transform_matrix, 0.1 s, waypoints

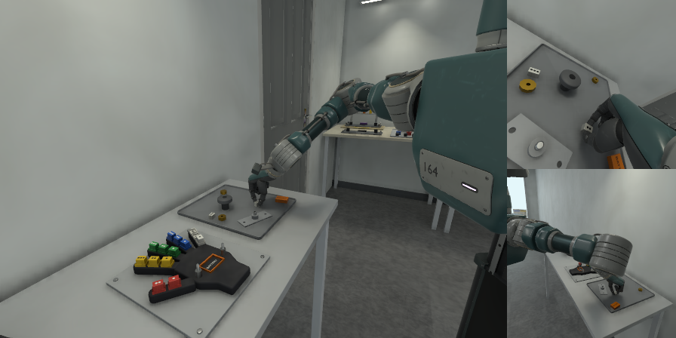R 390 -436 25, 5 -5 -100, 66 -75 7, 2, tips 15 35 124, 16 60 125, 6 43 73, -10 40 64, -21 39 58. Base. Camera 385 355 407, 2 -95 -31, -100 -1 -3
matrix: 0.753 0.656 0.047 0.390 0.658 -0.751 -0.055 -0.436 -0.001 0.072 -0.997 0.025; gripper: 0.002; thumb: 0.015 0.035 0.124; index: 0.016 0.060 0.125; middle: 0.006 0.043 0.073; ring: -0.010 0.040 0.064; little: -0.021 0.039 0.058
base: 0.000 0.000 0.000

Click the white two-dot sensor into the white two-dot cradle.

matrix: 0.639 0.767 0.056 0.407 0.770 -0.637 -0.045 -0.414 0.001 0.072 -0.997 0.068; gripper: 0.000; thumb: 0.016 0.044 0.121; index: 0.017 0.051 0.122; middle: 0.006 0.043 0.069; ring: -0.010 0.040 0.061; little: -0.020 0.040 0.055
base: 0.000 -0.001 0.000
